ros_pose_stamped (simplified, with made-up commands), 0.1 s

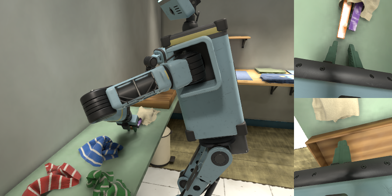R 343 -354 119, 1 0 -100, 100 0 1, 0. L 349 25 18, 0 -57 -82, -100 1 0, 27. Base. Camera -40 988 548, 28 -90 -32, -96 -28 -3
right_pose: {position: {x: 0.3432, y: -0.3535, z: 0.1194}, orientation: {x: 0.706, y: 0.708, z: 0.001, w: 0.004}}
right_gripper: {position: 0.0000}
left_pose: {position: {x: 0.3491, y: 0.0248, z: 0.0180}, orientation: {x: 0.673, y: -0.676, z: 0.211, w: 0.213}}
left_gripper: {position: 0.0272}
base: {forward: 0.0000, left: 0.0000, turn_left: 0.000}

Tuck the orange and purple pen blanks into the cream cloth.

right_pose: {position: {x: 0.3432, y: -0.3537, z: 0.1190}, orientation: {x: 0.706, y: 0.708, z: 0.001, w: 0.004}}
left_pose: {position: {x: 0.3487, y: 0.0234, z: 0.0179}, orientation: {x: 0.673, y: -0.677, z: 0.210, w: 0.213}}
base: {forward: -0.0001, left: -0.0001, turn_left: 0.000}
